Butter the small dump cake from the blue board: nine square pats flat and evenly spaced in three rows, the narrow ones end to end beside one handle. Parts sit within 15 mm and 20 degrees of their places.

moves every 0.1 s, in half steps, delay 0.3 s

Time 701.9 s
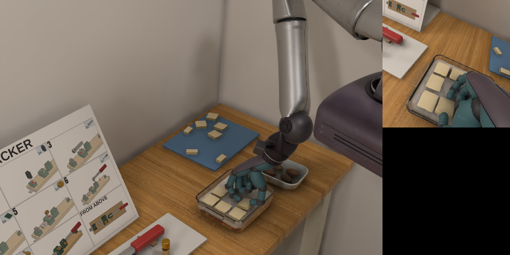C533 R536723505499592461424524561015t517525607i517567608m506544568r490541561l478540555e557599563

Rt499495500i499505500
Rt500497500m500500502r500500502l500500501
Rm500499504l500500502
Ri500501499m500499504
Rm500500503r500500502l500500502
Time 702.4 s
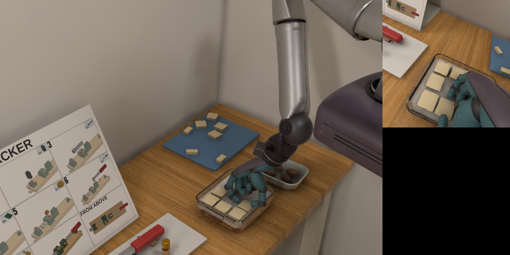C533 R536723505499592461424524561021t517521607i517571608m506544568r490541561l478540555e557600563

R502490500t500501500m500500502r500500502
R502476500r500500502
R500452510500504502500l501500501
R500430527502508502500r500499501e530420503
R495428559502518502500l501499501
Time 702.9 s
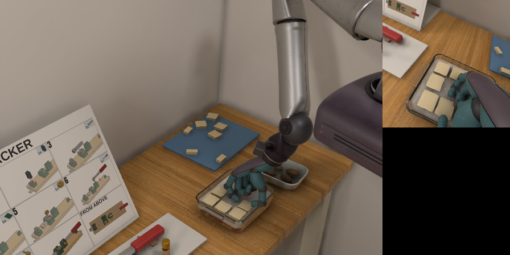C533 R536723505498592461424524561021t517521607i517572607m506543574r490541564l478540558e557600563

R492448590505526503500
R488472616507534503500t500499500
R486490626507538505500
R483496631507540505500
R483498631507540505500
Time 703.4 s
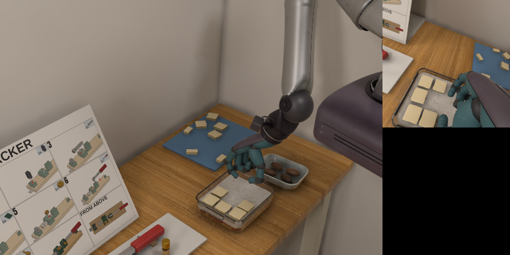C533 R534711516493593464431522569020t517522607i517572607m506543574r490540566l479539559e563586564

R483498631509540504500
R483500631509540504500
R483500631509540504500e520490506
R483500631507540503500e515494505
R485498631509540502500i500501500
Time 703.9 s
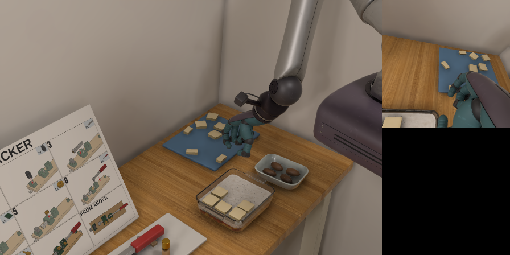C533 R530710544481594472453516587021t517521607i517572607m506543574r490540566l479539559e573579567

R485498631509540504500
R483498629509540504500
R483498629509540504500
R483498629509540504500
R483498631509540504500
